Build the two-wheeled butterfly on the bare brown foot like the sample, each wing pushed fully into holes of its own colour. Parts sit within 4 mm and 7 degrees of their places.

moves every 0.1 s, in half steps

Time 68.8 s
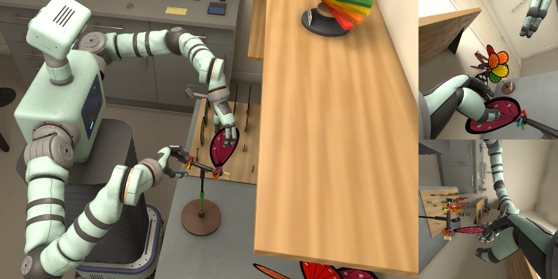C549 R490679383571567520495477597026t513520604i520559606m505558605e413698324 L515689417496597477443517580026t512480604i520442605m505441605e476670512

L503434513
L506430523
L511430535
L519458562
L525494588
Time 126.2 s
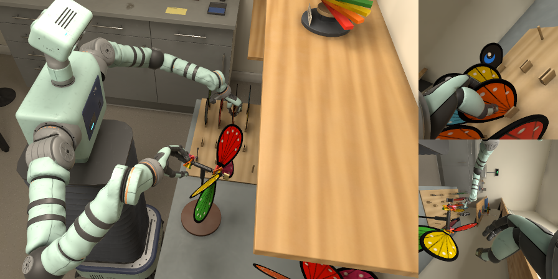C549 R490679383571567520495477597026t513520604i520559606m505558605e413698324 L536782538502600500401502512001t513470605i521456605m506457606e444728566

Lt502480492i496511496m499510494
Lt506461475i494521488m497520486
Lt510453457i492528480m496526478
L497486500t510455458i492528480m495525479
L497470500t510454458i491529480m495527478
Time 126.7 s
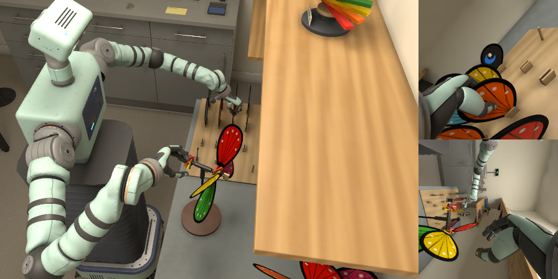C549 R490679383571567520495477597026t513520604i520559606m505558605e413698324 L536780538502600500401502512000t513467603i520458605m505458605e443728566

L498452501
L497438503i490529481
L497420500
L499402498m496525480
L497394500
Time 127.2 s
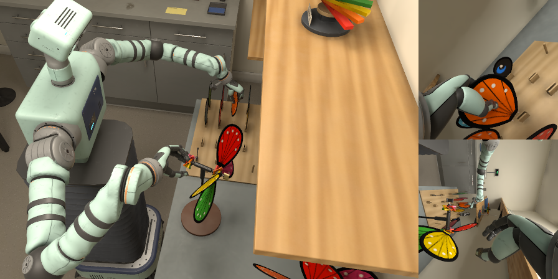C549 R490678383571567520495477597026t513520604i520559606m505558605e413698324 L536759538502600500401502512000t516467603i520457606m505460604e444720571

L497392500
L499392496
L495392488498502501500
L489394478498506501500
L485400463500508500500
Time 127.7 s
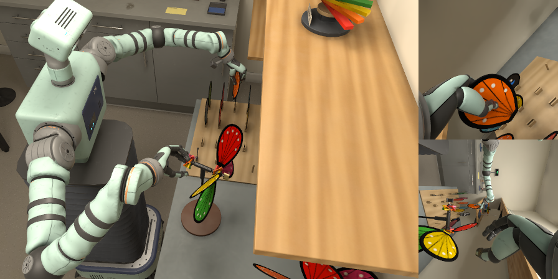C549 R490678383571567520495477597026t513520604i520559606m505558605e413698324 L535731534502600499401502515000t516467603i520457606m505460604e448706574

L480412447500512500500t506454458i489530479m496523481
L475422432497514500500
L471434420497516500500
L469448412499518498500
L468456410499520498500
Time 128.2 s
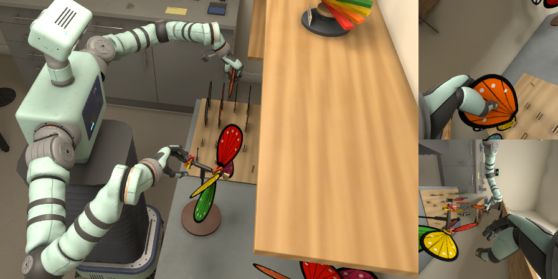C549 R490679383571567520495477597026t513520604i520559606m505558605e413698324 L528713513503600498404503529000t516467603i520458606m505460604e454697570

L468460407497520500500
L467462406497520500500
L464462405497520500500t505454459i489529480m496523482
L465462407497520500500e538486451
L467462406497520500500e538486445
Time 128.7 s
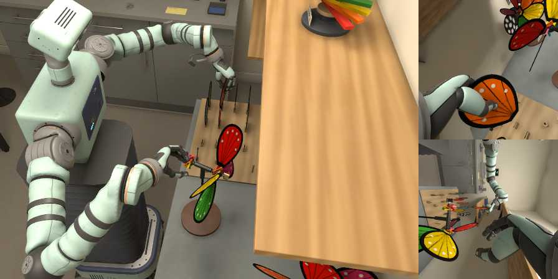C549 R490678383571567520495477597026t513520604i520559606m505558605e413698324 L519703486503600496412504547000t515467603i520458606m505460605e464692559

L467462406497520500500e537482444
L465464407497520500500e534480441
L465462407497520500500e532478438
L465462407497520500500e529474432
L466462409497520500500e525476433
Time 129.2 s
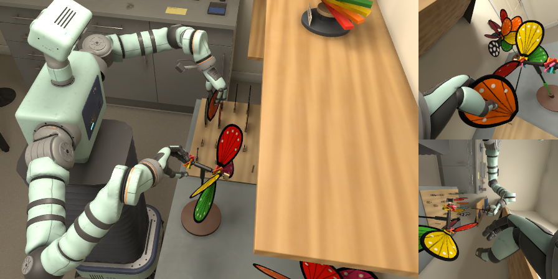C549 R490679383571567520495477597026t513520604i520559606m505558605e413698324 L510693459502600495422505563000t515467603i520458606m505460605e473685542

L466462409497520500500e523476424
L465462407497520500500
L465462407497520497500
L465462410497520497500
L465462410497520500500
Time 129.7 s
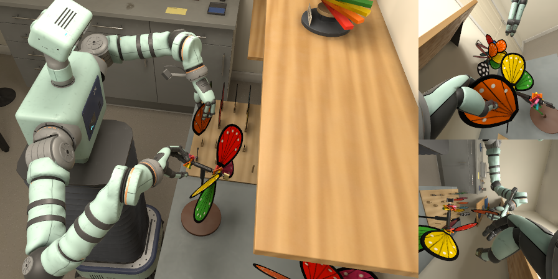C549 R490679383571567520495477597026t513520604i520559606m505558605e413698324 L501683433501600494436506576000t515467603i520458606m505460605e477677521

L472466409497520500500
L483476410496520498500
L505494424496516498500
L531514446497510500500
L548530471497506500500t504454459m496523482
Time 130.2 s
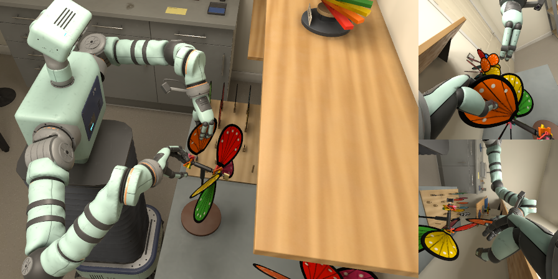C549 R490679382571567520495477597026t513520604i520559606m505558605e413698324 L502682412500600492448506585000t515467603i520458606m505460605e476674500

L555538488
L553536498
L542530501
L528520503
hold
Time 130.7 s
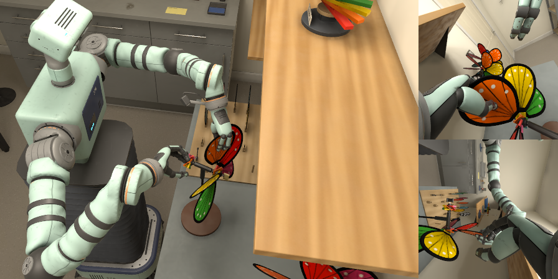C549 R490679383571567520495477597026t513520604i520559606m505558605e413698324 L514691410500600491448507585000t514467603i520458606m506459605e475679495

hold
hold
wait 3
L498498504t505454460i489528481m496524481
hold
hold
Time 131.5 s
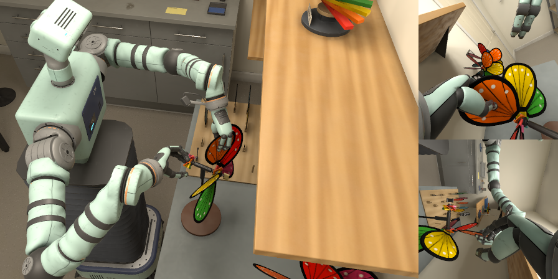C549 R490679383571567520495477597026t513520604i520559606m505558605e413698324 L514691410500600491448507585000t514467603i520458606m505459605e475680495

L498498504499506496500
L498500504496510493500
L498500504494512492500
L500500503495510494500
L500506503497506497500
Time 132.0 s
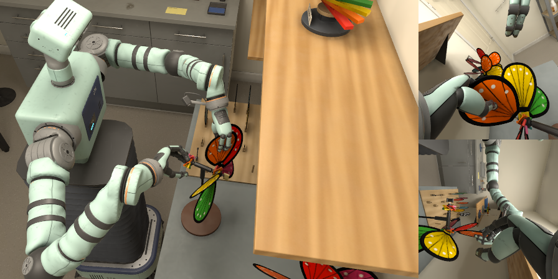C549 R490679383571567520495477597026t513520604i520559606m505558605e413698324 L515691410504599488455513589000t514467603i520458606m505459605e476682497

L497510503
hold
hold
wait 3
L497500503
L496502501
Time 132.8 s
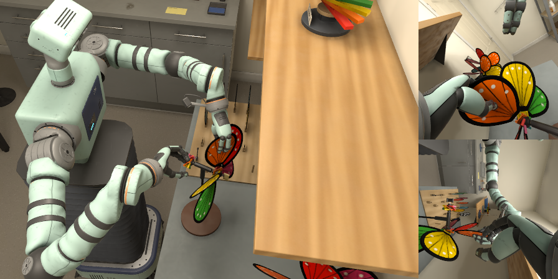C549 R490679383571567520495477597026t513520604i520559606m505558605e413698324 L515693410505599488457513589000t514467603i520458606m505459605e476684498

L496506501
L497508503
L497510503
L497510503
hold
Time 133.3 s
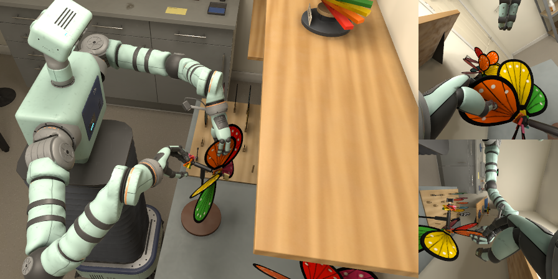C549 R490679383571567520495477597026t513520604i520559606m505558605e413698324 L514697410505599488456513589000t514467603i520458606m505459605e476686498

L497500503
hold
hold
L497502503501500502500t504454461
L497508503
L497514503
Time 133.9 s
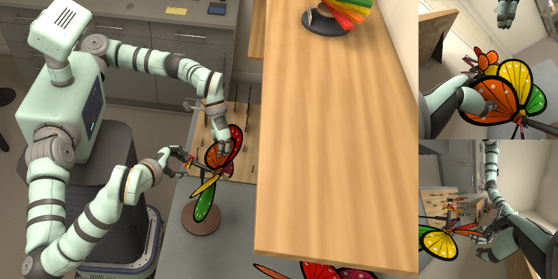C549 R490678383571567520495477597026t513520604i520559606m505558605e413698324 L514697410504599488456513589000t514467603i520458606m505459605e476686498

L497520503
hold
L500514503t510454458m496526478
L500506503
L501498507498500501500
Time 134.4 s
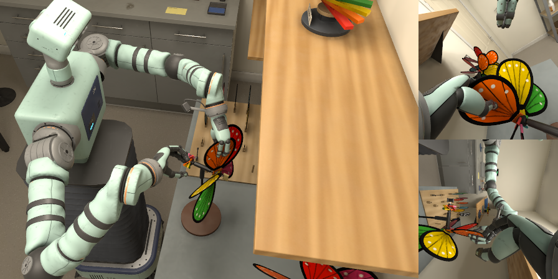C549 R489679383571567520495477597026t513520604i520559606m505558605e413698324 L514698410504599488456513589000t515467603i521458606m505459605e476687498

L504496515488500505500
L505498522481500508500
L506500529476498509500e503544529
L507502531475498510500
L506502523479500509500
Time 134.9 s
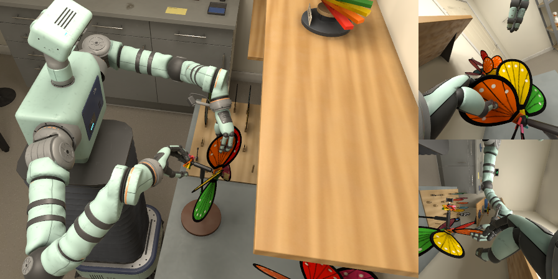C549 R490678383571567520495477597026t513520604i520559606m505558605e413698324 L516698415497596471454524586000t515467603i521458606m505459605e477695505

L504502515485500507500
L501500507
L498498504
hold
hold
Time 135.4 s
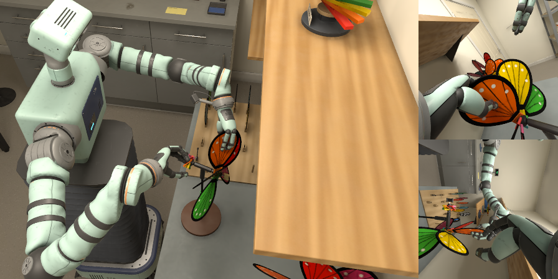C549 R490679382571567520495477597026t513520604i520559606m505558605e413698324 L517698416494594465454528584000t515467603i521458606m505459605e477698507

hold
hold
L497500503
L496500501
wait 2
Lt506458466i491525484m497522482
Lt501478490i496511495m499510494
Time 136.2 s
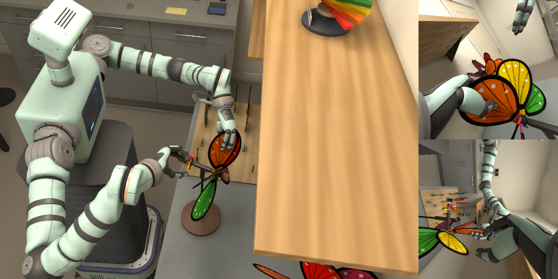C549 R490679383571567520495477597026t513520604i520559606m505558605e413698324 L517698416494594465454528584000t515467603i520458606m505459605e477698507

Lt500501500i500499500m500500501
Lm500499500
Lt501501500i501499500
Lt501501500i500498500m500499499
Lt501504500i500496500m500496499
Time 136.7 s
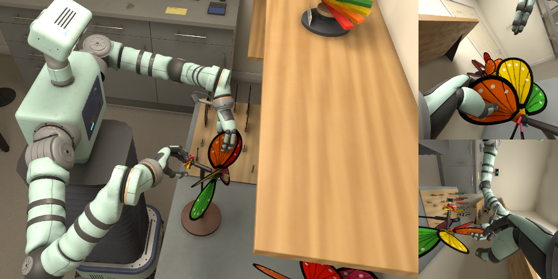C549 R490679383571567520495477597026t513520604i520559606m505558605e413698324 L517698416494594465454528584002t515470604i521455606m505456606e477698507

L497496503t499510500i499488499m500487499
Lt498513500i500486499m500484499
Lt498508500i500490499m500489500
Lt498502500i500495500
hold
hold
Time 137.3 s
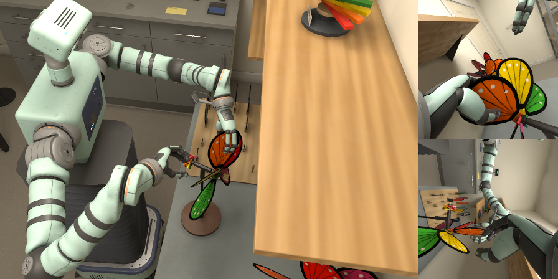C549 R490679383571567520495477597026t513520604i520559606m505558605e413698324 L517698416494594465454528584026t513480604i520441605m505441605e477698507

hold
L498492504
L499484506
L499478506
L502466509
L503454513
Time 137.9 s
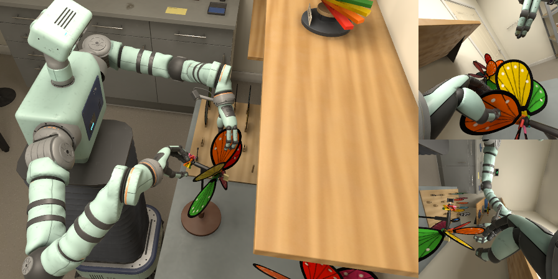C549 R490679383571567520495477597026t513520604i520559606m505558605e413698324 L518694417494594465454528584026t513480604i520441605m505441605e477695507

L504442515
L506434516
L507430525
L513432538
L524458561
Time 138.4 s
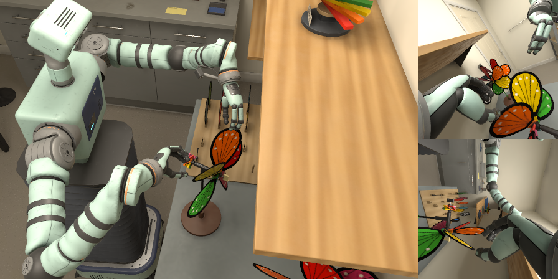C549 R490679382571567520495477597026t513520604i520559606m505558605e413698324 L521677423494594465454528584026t513480604i520441605m505441605e478683508

L531492586
L532516598500498500500
L524528599501494502500
L512538596504488502500
L498546592507484502500
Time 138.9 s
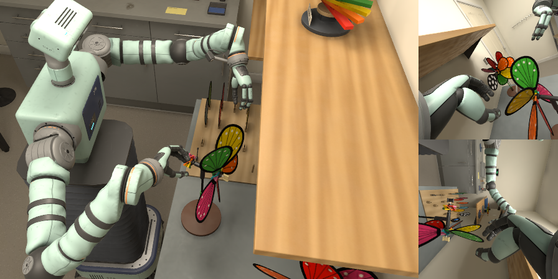C549 R490679383571567520495477597026t513520604i520559606m505558605e413698324 L528682448495594466449527582026t513480604i520441605m505441605e478689525

L484552588510480502500
L476556584510478502500
L475556583508476504500
L476558584509474505500e464538573
L473558584509474505500
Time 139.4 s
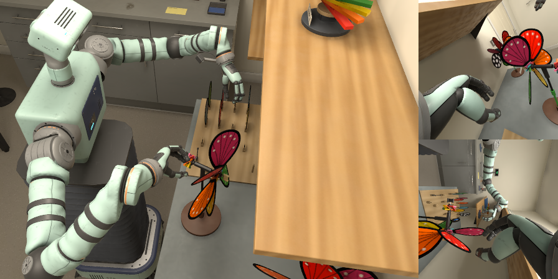C549 R490679383571567520495477597026t513520604i520559606m505558605e413698324 L523698472500596473432520570026t513480604i520441605m505441605e470701548

L473558584511476504500
L475558583511476504500
L475558583508474504500
L475558583508474504500e443524557
L475558583511476504500e443522550
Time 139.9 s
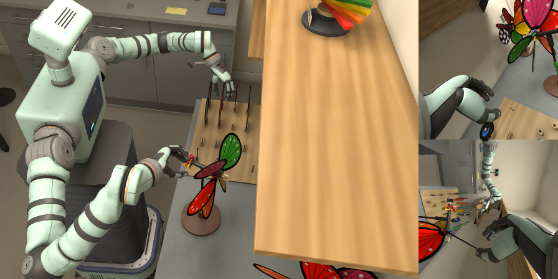C549 R490678383571567520495477597026t513520604i520559606m505558605e413698324 L517715495503598482416512553026t513480604i520441605m505441605e455708567

L475560583511476504500
L475558583509476505500
L475558580509474505500
L476558582510474502500
L476558582510476502500
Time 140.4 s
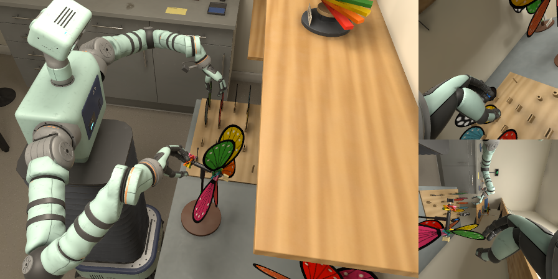C549 R490679383571567520495477597026t513520604i520559606m505558605e413698324 L511732518503600491405505532026t513480604i520441605m505441605e437711580

L475558580511476504500e442510527
L476562574510478502500
L479568566507482502500
L485572554506486501500
L487574541504492502500
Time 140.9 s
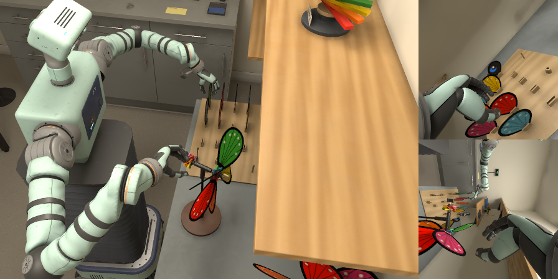C549 R490678383571567520495477597026t513520604i520559606m505558605e413698324 L505751538502600499401502514026t513480604i520441605m505441605e422715585

L490564529
L493548516
L495526507
hold
hold
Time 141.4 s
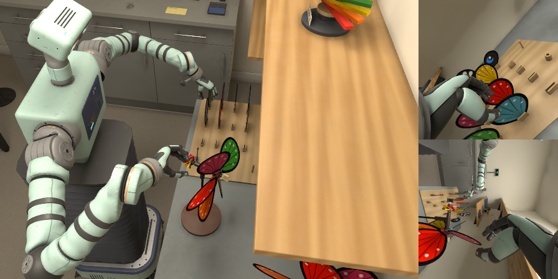C549 R490678383571567520495477597026t513520604i520559606m505558605e413698324 L504762542501600500401501513026t513480604i520441605m505441605e417720584

L498496501
hold
hold
hold
hold
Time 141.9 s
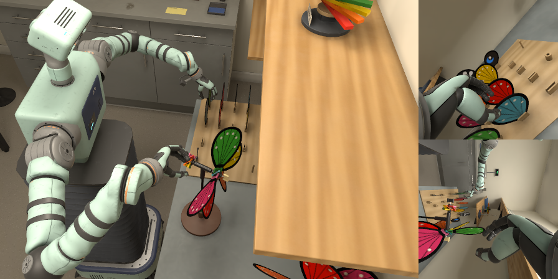C549 R490678383571567520495477597026t513520604i520559606m505558605e413698324 L504762542501600500401501513026t513480604i520441605m505441605e417719584

hold
hold
hold
hold
hold
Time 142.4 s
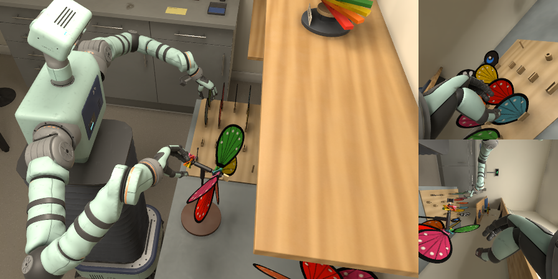C549 R490678383571567520495477597026t513520604i520559606m505558605e413698324 L504762542501600500401501513026t513480604i520441605m505441605e417719584

hold
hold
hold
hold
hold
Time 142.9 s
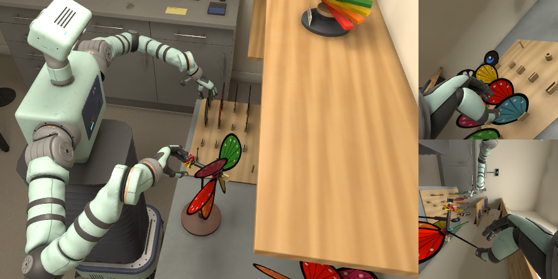C549 R490678383571567520495477597026t513520604i520559606m505558605e413698324 L504762542501600500401501513026t513480604i520441605m505441605e417719584

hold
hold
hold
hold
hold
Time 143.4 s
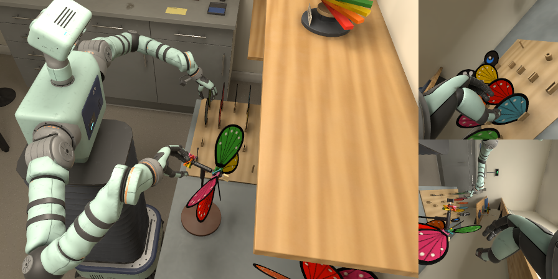C549 R490678383571567520495477597026t513520604i520559606m505558605e413698324 L504762542501600500401501513026t513480604i520441605m505441605e417719584

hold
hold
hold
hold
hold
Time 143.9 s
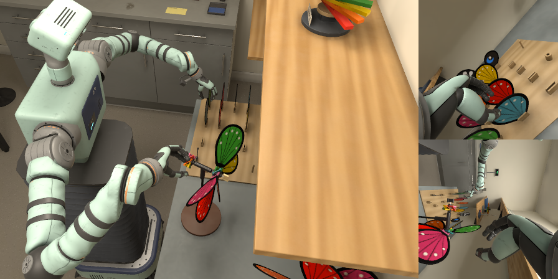C549 R490678383571567520495477597026t513520604i520559606m505558605e413698324 L504762542501600500401501513026t513480604i520441605m505441605e417719584

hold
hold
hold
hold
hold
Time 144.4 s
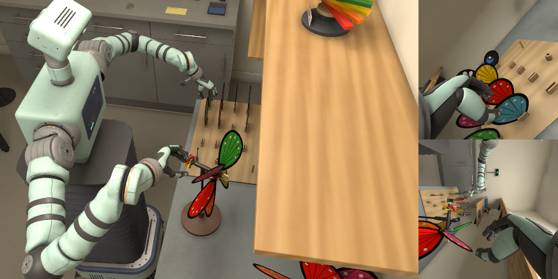C549 R490678383571567520495477597026t513520604i520559606m505558605e413698324 L504762542501600500401501513026t513480604i520441605m505441605e417719584

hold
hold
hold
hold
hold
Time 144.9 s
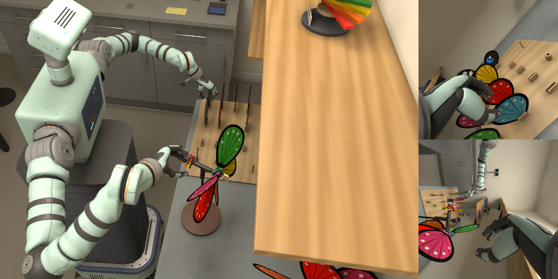C549 R490678383571567520495477597026t513520604i520559606m505558605e413698324 L504762542501600500401501513026t513480604i520441605m505441605e417719584

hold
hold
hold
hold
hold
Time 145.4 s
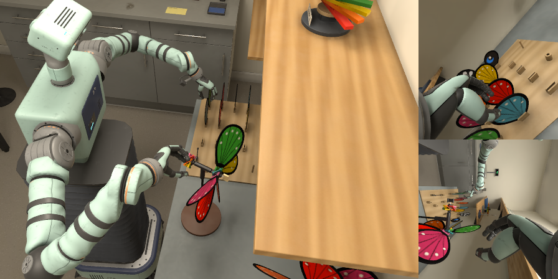C549 R490678383571567520495477597026t513520604i520559606m505558605e413698324 L504762542501600500401501513026t513480604i520441605m505441605e417719584

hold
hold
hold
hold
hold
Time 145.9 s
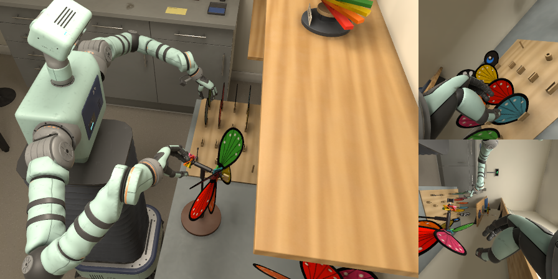C549 R490678383571567520495477597026t513520604i520559606m505558605e413698324 L504762542501600500401501513026t513480604i520441605m505441605e417719584

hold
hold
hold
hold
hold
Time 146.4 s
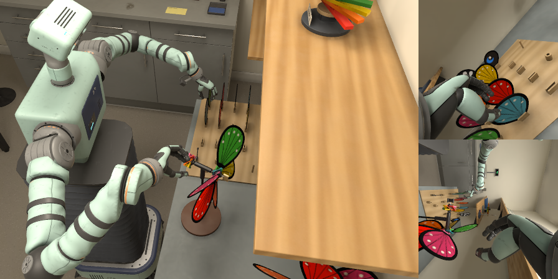C549 R490678383571567520495477597026t513520604i520559606m505558605e413698324 L504762542501600500401501513026t513480604i520441605m505441605e417719584

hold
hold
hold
L497518500
L497544500t500496500i500504500m500504500
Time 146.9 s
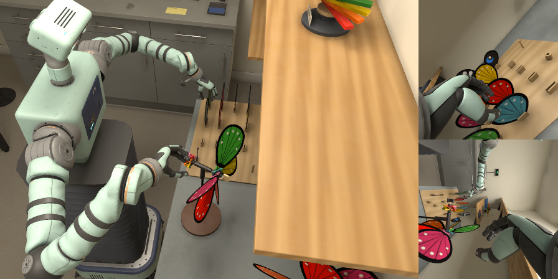C549 R490678383571567520495477597026t513520604i520559606m505558605e413698324 L504764542501600500401501513026t513480604i520441605m505441605e417721584

L497562500
L498570501i500504500m500504500
L498562501t500497500i500505500m500504500
L497544500t500497500m500504500
L497522500t500497500i500505500m500504500
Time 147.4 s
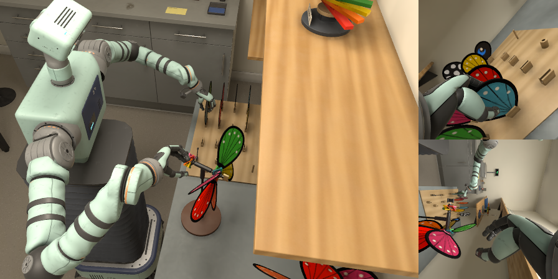C549 R490678383571567520495477597026t513520604i520559606m505558605e413698324 L504781542501600500401501513015t513475604i520448605m505447605e415730580

Lt500497500i500505500m500504500
Lt500497500i500505500m500504500
L499496498500498500500t500497500i500505500m500505500
Lt500497500i500505500m500505500
Lt500496500i500505500m500505500
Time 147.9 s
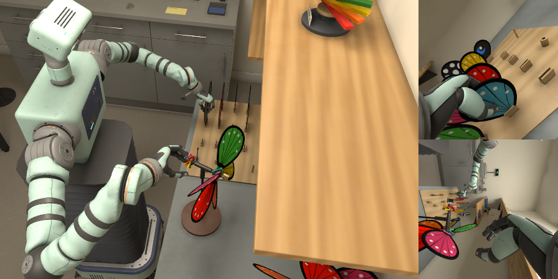C549 R490678383571567520495477597026t513520604i520559606m505558605e413698324 L504782542501600500401501512004t513471604i520455606m505454605e415730579

Lm500504500
Li499501500m501500500
Lt502480491i496512495m499510494
Lt506461475i493522488m498519486
Lt510453458i491529480m497526479
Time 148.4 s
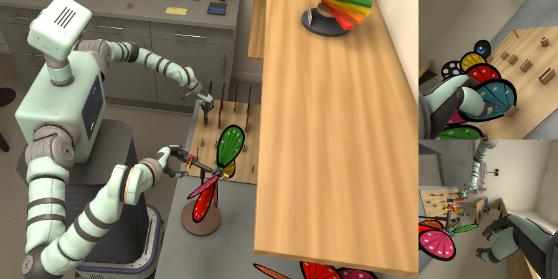C549 R490678383571567520495477597026t513520604i520559606m505558605e413698324 L504782542501600500401501512000t513467604i520457606m504457605e415730579

Lt510455459
Lt510454458i490529480
L497496500
Lt509455459
hold
